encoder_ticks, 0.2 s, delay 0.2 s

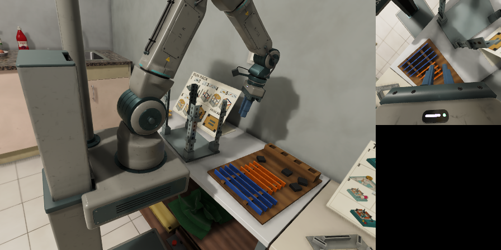R joints -1 19 -6 110 6 58 -156, 485 -12 281, -12 7 -99, 53 85 0, 21. Torso joints 596. Base. Camera -148 -513 604, 52 71 -47, 83 -54 11
2035,2262,1983,3305,2122,2712,271,21,596,0,0,2048

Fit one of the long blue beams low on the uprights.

2045,2264,1927,3436,2106,2495,390,21,596,0,0,2048
